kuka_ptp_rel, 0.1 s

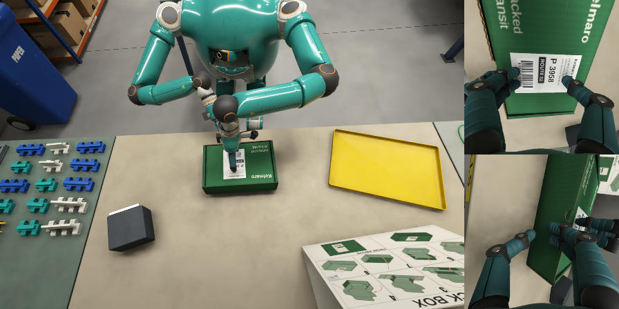R joints 79 39 -54 129 28 -82 56, 491 44 49, 62 45 -64, 52 38 77, 18, tips 0 -18 146, 12 17 147, -12 16 147. L joints 112 47 -66 85 85 -96 -107, 585 89 96, 12 2 -99, 97 21 12, 67, tips 0 42 145, 12 -42 146, -12 -43 146. Torso joints 384. Base. Camera 909 201 785, -43 -15 -89, -17 98 -9

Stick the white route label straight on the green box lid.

R: GRIP(18.4)
L: GRIP(76.2)
